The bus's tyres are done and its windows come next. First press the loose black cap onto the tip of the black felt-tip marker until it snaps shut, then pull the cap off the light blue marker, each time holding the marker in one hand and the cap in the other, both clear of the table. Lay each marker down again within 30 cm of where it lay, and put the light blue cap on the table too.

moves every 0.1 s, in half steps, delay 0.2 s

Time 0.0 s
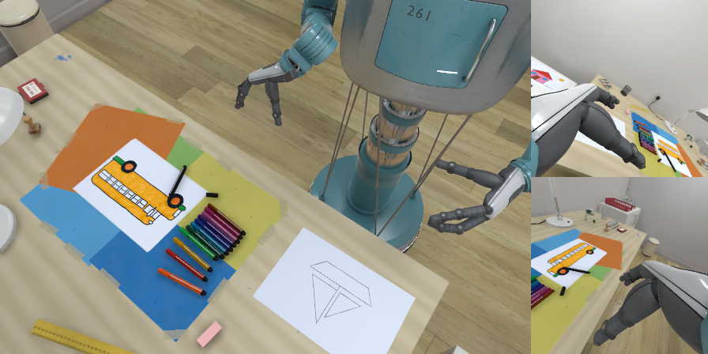C557 R491673410483591463419508558096t515488623i521606624m504606625e531653480 L576652340408524530528488595096t515512623i521394624m504394625e670653406

hold
R500506500e510506497 L500506500e506502495
R500520500e524520495 L500520500e518510486
R500538500e534534495 L500538500e527522480
R500550500e535540494 L501550498e528530479
R500552500500500500500e531542496 L498552499e526532479
R500548500e526540495 L500548500e523532480
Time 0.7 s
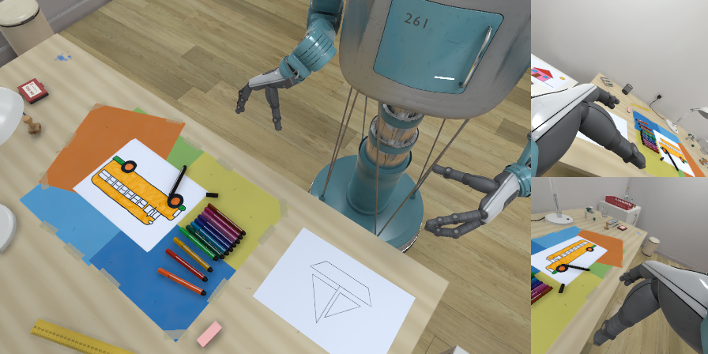C557 R491681410483592464419508558096t515488623i521606624m504606625e537659480 L576660340408524530528488595096t515512623i521394624m504394625e675657403

R500538500e541540486 L500536500e519532482
R500522497e555528477 L500518500e518520483
Re544510481 Le512506487
hold
hold
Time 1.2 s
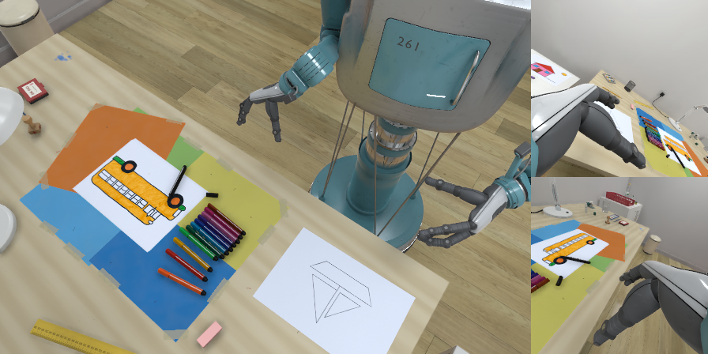C557 R491689410483592464419508558096t515488623i521606624m504606625e548667476 L576667340408524530528488595096t515512623i521394624m504394625e680663398

hold
hold
R500500500
R496496499498502503500
R482490494494504511500
R467480488490506520500
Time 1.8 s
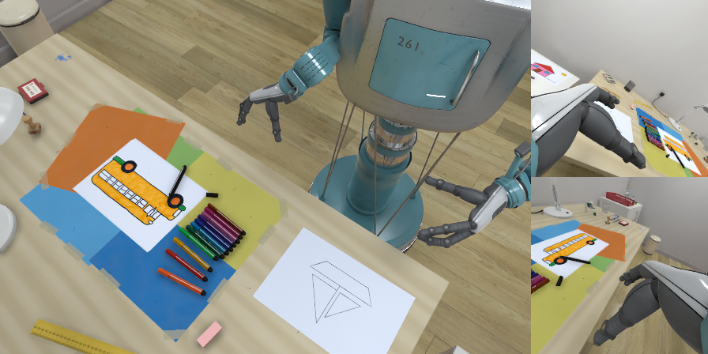C557 R491688410482591463419508558096t515488623i521606624m504606625e548667476 L576667340408524530528488595096t515512623i521394624m504394625e680663398

R449466481484506531500e492504494
R437450477479508542500e493504492
R430434470474506551500e490506490
R428416463471504558500e484506488
R431400458469498564500e482508487
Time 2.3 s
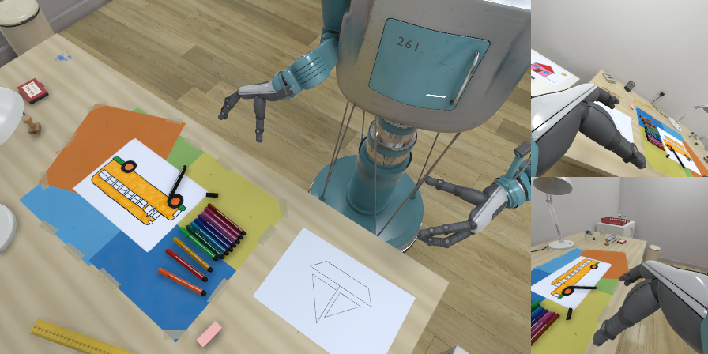C557 R476677404454575452422493563096t515488623i521606624m504606625e546668474 L576667340408524530528488595096t515512623i521394624m504394625e680663398

R441384453465492569500e481508486
R459376444467482573500e479508484
R482372434469474574500e476506485
R505380424476464572500e475506484
R527396415484454568500e474508481
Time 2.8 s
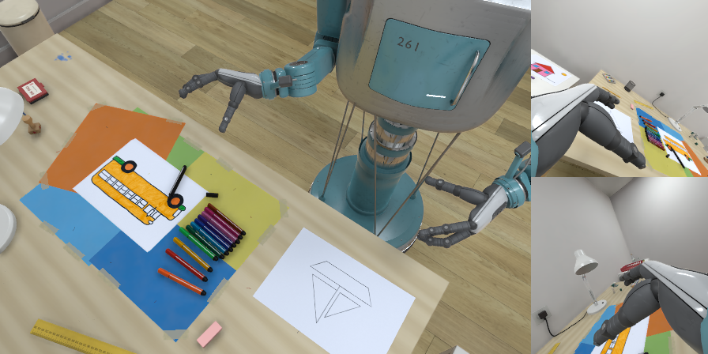C557 R462645389431520430429465561096t515488623i521606624m504606625e541670470 L576667340408524530528488595096t515512623i521394624m504394625e680663398

R544420408496448562500e473508482
R557448405507444553500e473506482
R561480406517442543500e470504483
R559514409529446532500e470504483
R549542415538452523500e470504483
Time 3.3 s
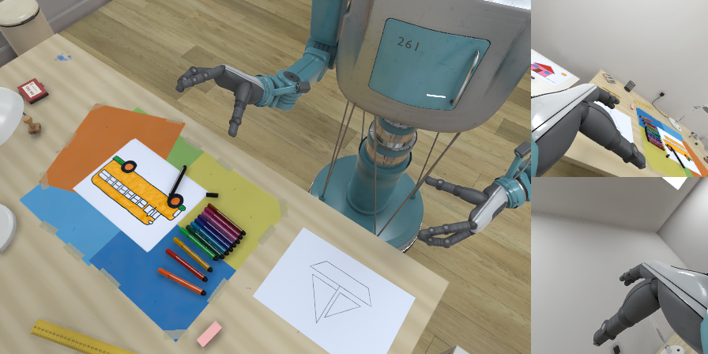C557 R475625365469491405435430528096t515488623i521606624m504606625e534672464 L576667340408524530528488595096t515512623i521394624m504394625e680663398

R535560426544458515500e472502484
R520576440548466506500e474500485
R508582456548476499500e478500486
R496584469546486495500e482500487
R489576482542492494500e485502486
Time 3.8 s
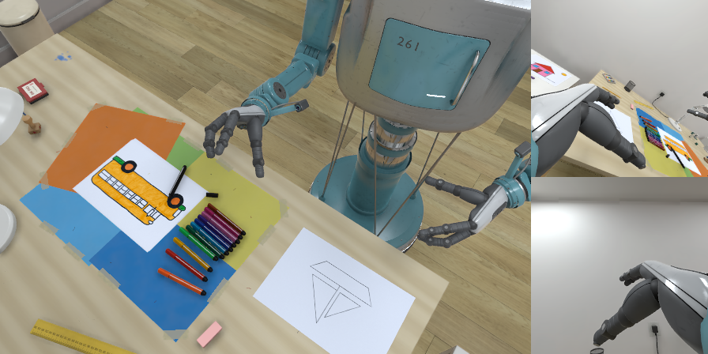C557 R485643347502527404442422477096t515488623i521606624m504606625e528673459 L576667340408524530528488595096t515512623i521394624m504394625e680663398

R484566491538496493500e488500489
R484554498530500493500e490500490
R487540500522502494500e493500492
R490526500515502496500e496500495
hold
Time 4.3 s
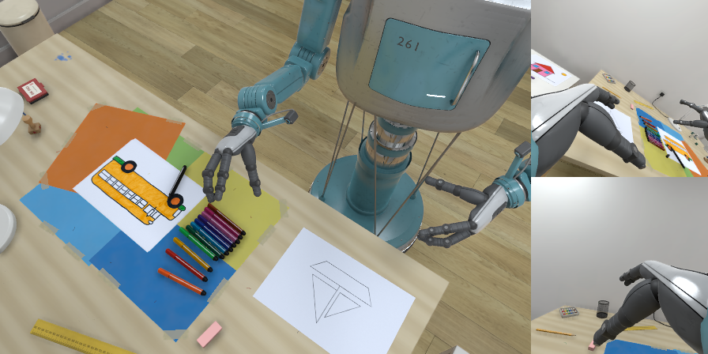C557 R482660345507555416439437453096t515488623i521606624m504606625e524673457 L576667340408524530528488595096t515512623i521394624m504394625e680663398

hold
hold
R492508511503504500500t500503501i500497501m500497500e496500512 L492504494503498500500t500497501i500503501m500503500
R482514524507508500500t500508501i500492501m500491500e496498522 L486508489505494496500t500492501i500508501m500509500
R479518532513516500500t500512501i500489501m500488500e512500514 L481508488509490494500t500489501i500511501m500512500
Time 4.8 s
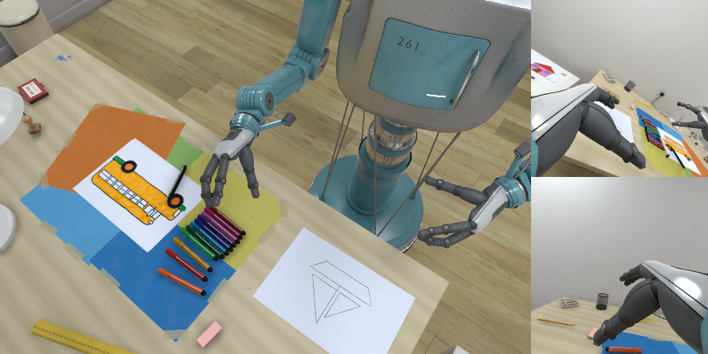C557 R480662345506558419437439452096t515488623i521605624m504606625e524673457 L575668340408524530528488595096t515512623i521395624m504394625e679663398

R478518533517522500500t500511500i500488500m500488500e533502500 L483508490513488492500t500489500i500512500m500512500
R476520535520526500500t500511500i500489500m500488500e540504490 L484508488516484492500t500489500i500511500m500512500
R474520535521530498500t500512500i500489500m500488500e537502488 L484508488517482490500t500488500i500511500m500512500
R471522538524530495500t500513500i500488500m500488500e531502486 L484508491520482490500t500487500i500512500m500512500
R472522537524530495500t500512500i500489500m500488500e522502484 L484508491520482490500t500488500i500511500m500512500
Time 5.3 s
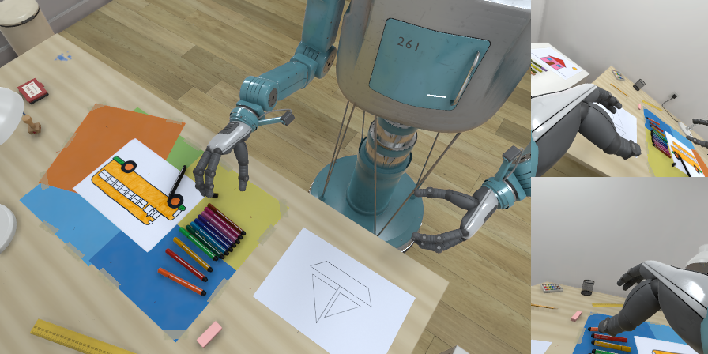C557 R473668355491570429428446456067t515505624i521587626m504588625e530673458 L571670336406527522515475596067t515495624i521413626m504413625e667669402

R474524535524530495500t500511500i500488500m500488500e515502484 L484508491520482490500t500489500i500512500m500512500e455512503
R471524536522530494500t500510500i500488500m500488500e508500483 L483506490518482489500t500491500i500505500m500505500e467508490
R471522536523530492500t500509500i500494500m500495500e498500483 L482506491517482490500t500498500i500505500m500505500e475504484
R471522536522530491500t500508500i500494500m500495500e489500484 L482508491517482490500t500498500e474504481
R471524536520528490500t500503500m500496500e481500486 L483510492520484490500m500501500e474504478
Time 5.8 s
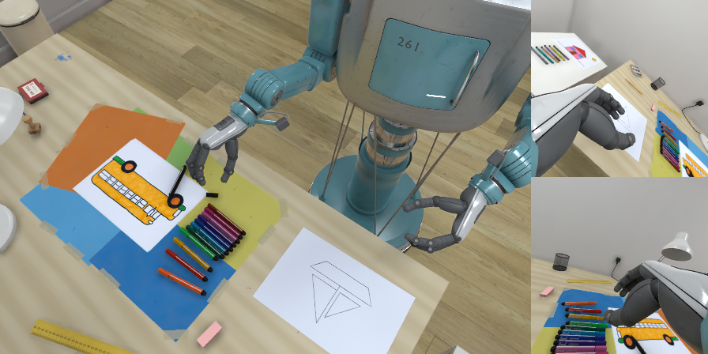C557 R465674365479583449415459468034t515522624i521570626m504570625e533673454 L566672333406532511496457590039t515480624i521426626m504426625e656672402

R469526534521528488500t500499500i500499500m500499500e474500485 L482508491520484490500t500491498i500507498m500503499e475502474
R469526534521530488500t500505499i500495499m500497499e469500484 L482506491519482492500t500499500i500502500m500501500e474502471
R471526536520530487500t500502500i500499500m500499500e465498484 L482508491517482490500t500494499i500504499m500503499e474500468
R471526536518530486500t500504499i500497499e461498486 L483508492518482489500t500502501i500497501m500499501e474498465
R469526534518530483500t500499500i500502500e456494485 L483508492520482490500m500499500e473496462
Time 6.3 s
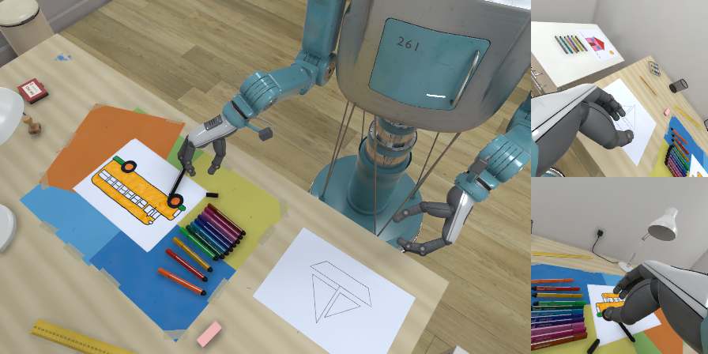C557 R457681375477593471405472486024t515527624i521565625m504567625e527673450 L562675331408538502479444580031t515476624i521431625m504429625e650673395

R469528534518530483500e454494485 L480508493520484490500e473496462
R469528534515528484500e452492487 L480508493520484490500e473494460
R470528533513528482500e453490489 L482508494518482489500e473492460
R470530533514530481500e455488486 L482508494517482490500e473490460
R470530533513528482500e464490481 L480510493517484490500e474488461
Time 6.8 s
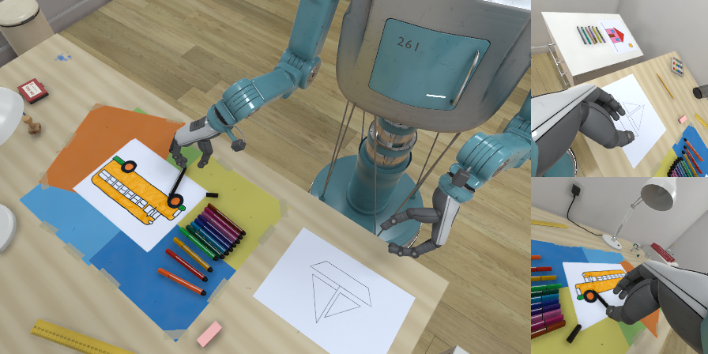C557 R449689385487599490401488509025t515527624i521567625m504567625e515671447 L557677328412547495461433564033t515477625i521429626m504429625e643671385

R473532530510526483500 L480510493516486492500e476488462
R479532524508520486500 L479510494512490494500e477488470
R487532518504512491500 L480512497508492496500e480492480
R492520511501506496500 L486508499e487494488
hold
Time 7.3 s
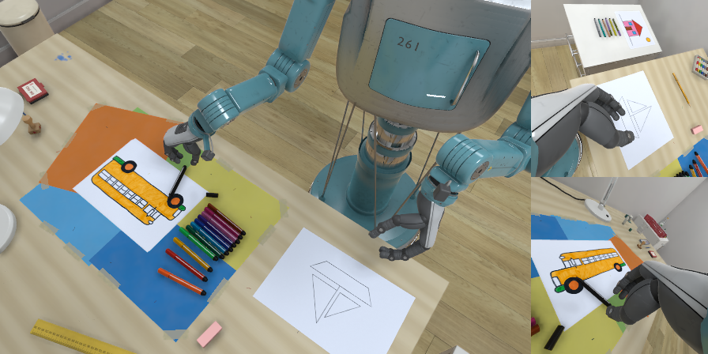C557 R444698392499600500404500528025t515527624i521567625m504567625e510669443 L552680327416553491450429550033t515477625i521429626m504429625e636668377

hold
hold
hold
R487514498
R475530496502500501500
R471542498
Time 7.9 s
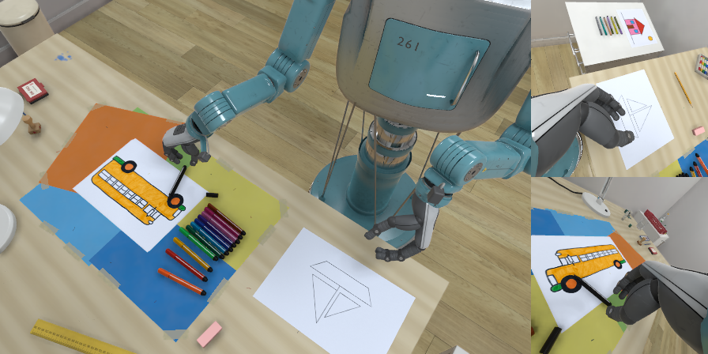C557 R442699393500600500404500529025t515527624i521567625m504567625e509669443 L552680327416553491450429550033t515477625i521429626m504429625e636668376

R476546499
R484544498
R491538498
R498530499
R500522500
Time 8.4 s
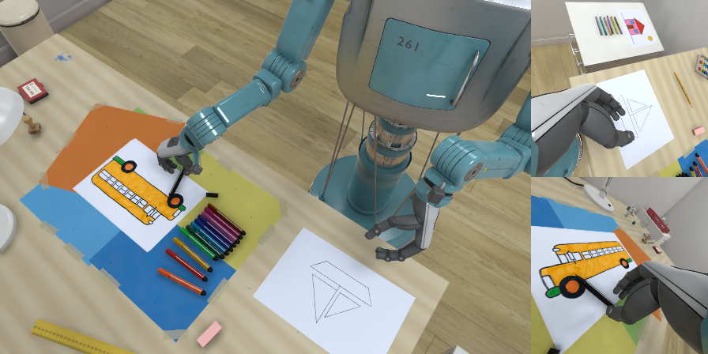C557 R437710392500600501404500529025t515527624i521567625m504567625e508669442 L552680327416553491450429550033t515477625i521429626m504429625e636668376

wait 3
R500502500
R500504500
hold
hold
Rt500504500i500496500m500495500
hold
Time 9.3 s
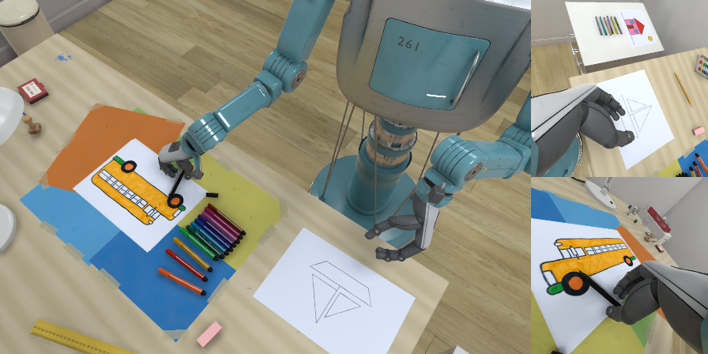C557 R437713392499600500404499529025t515527624i521567625m504567625e508669442 L552680327416553491450429550033t515477625i521429626m504429625e636668376

R500502500i500496500m500495500
Rt500505500i500496500m500495500
Ri500496500m500495500
Rt500505500i500496500m500495500
Rt500505500i500496500m500495500
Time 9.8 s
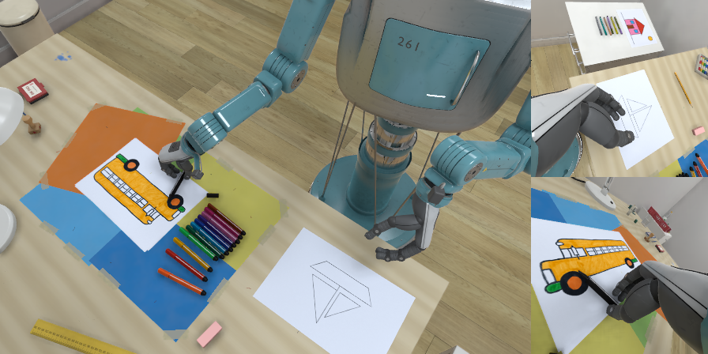C557 R437713392500600500404500529016t515530625i521561625m504560625e508669441 L552680327416553491450429550033t515477625i521429626m504429625e636668376

Rt500506500i500495500m500495500
Rt500506500i500495500m500494500
Rt500503499i500495500m500496499
Rt500507498i500497499
R502504501t501512497i500495498m500496498
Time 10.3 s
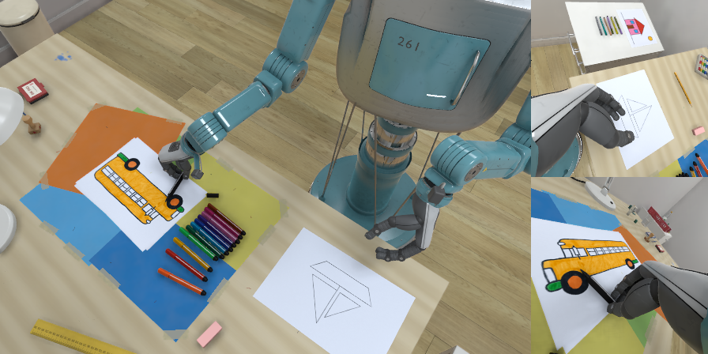C557 R437713392499600500404499529008t515532626i521556626m504554626e508669441 L552680327416553491450429550033t515477625i521429626m504429625e636668376

hold
hold
R500496500
R500482500
R508468496498500499500
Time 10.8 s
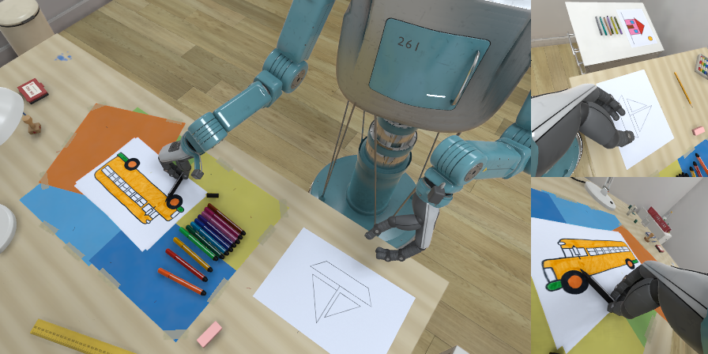C557 R437713392500600500404500529006t515534625i521555625m504554626e508669442 L552680327416553491450429550033t515477625i521429626m504429625e636668376

R521458488497498498500
R540458477492496494500e499500504
R558462466490496490500e500500507
R573470457487496488500e502502507
R585474451484494485500e512504501
